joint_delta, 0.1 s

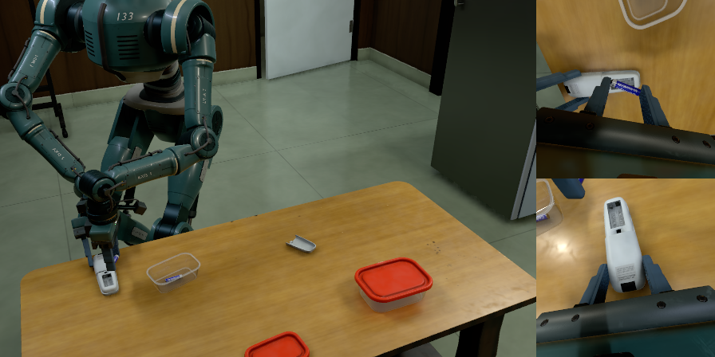R joints 62 -3 -127 67 2 -30 -82, 452 127 517, 50 50 -70, 71 -71 0, 49. L joints 33 18 -30 73 30 -96 -43, 507 215 585, -1 0 -100, 90 44 -1, 44. Torso joints 249. Base. Camera 1299 964 1385, -80 -34 -50, -38 92 -2

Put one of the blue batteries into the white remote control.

R500500500500500500500490 L518437511424450534633494
